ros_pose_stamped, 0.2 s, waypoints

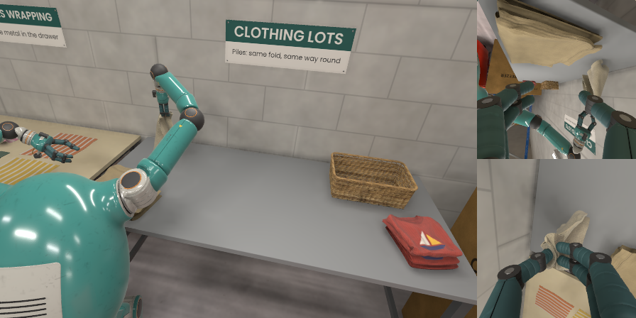R 660 -272 296, 38 0 -92, -92 4 -38, 3, tips 0 -13 146, 12 7 145, -12 7 146. L 454 112 199, 0 -88 -47, 100 0 0, 65, tips 0 42 146, 12 -41 147, -12 -41 146. Base. Camera -655 -443 828, 84 -13 -52, -12 -99 4
right_pose: {position: {x: 0.6601, y: -0.2723, z: 0.2964}, orientation: {x: -0.680, y: 0.707, z: -0.136, w: 0.138}}
right_gripper: {position: 0.0027}
right_thumb: {thumb_x: 0.0000, thumb_y: -0.0126, thumb_z: 0.1458}
right_index: {index_x: 0.0115, index_y: 0.0072, index_z: 0.1447}
right_middle: {middle_x: -0.0115, middle_y: 0.0072, middle_z: 0.1457}
left_pose: {position: {x: 0.4539, y: 0.1121, z: 0.1986}, orientation: {x: 0.606, y: 0.608, z: -0.364, w: 0.362}}
left_gripper: {position: 0.0654}
left_thumb: {thumb_x: 0.0000, thumb_y: 0.0418, thumb_z: 0.1457}
left_index: {index_x: 0.0115, index_y: -0.0407, index_z: 0.1467}
left_middle: {middle_x: -0.0115, middle_y: -0.0405, middle_z: 0.1463}
base: {forward: 0.0000, left: 0.0000, turn_left: 0.000}

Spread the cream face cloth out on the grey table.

right_pose: {position: {x: 0.6607, y: -0.2524, z: 0.3267}, orientation: {x: -0.678, y: 0.698, z: -0.162, w: 0.164}}
right_gripper: {position: 0.0000}
right_thumb: {thumb_x: 0.0000, thumb_y: 0.0143, thumb_z: 0.1308}
right_index: {index_x: 0.0115, index_y: -0.0091, index_z: 0.1365}
right_middle: {middle_x: -0.0115, middle_y: -0.0123, middle_z: 0.1361}
left_pose: {position: {x: 0.4539, y: 0.1115, z: 0.1991}, orientation: {x: 0.607, y: 0.611, z: -0.363, w: 0.355}}
left_gripper: {position: 0.0661}
left_thumb: {thumb_x: 0.0000, thumb_y: 0.0425, thumb_z: 0.1455}
left_index: {index_x: 0.0115, index_y: -0.0413, index_z: 0.1465}
left_middle: {middle_x: -0.0115, middle_y: -0.0406, middle_z: 0.1462}
base: {forward: 0.0000, left: 0.0001, turn_left: 0.000}
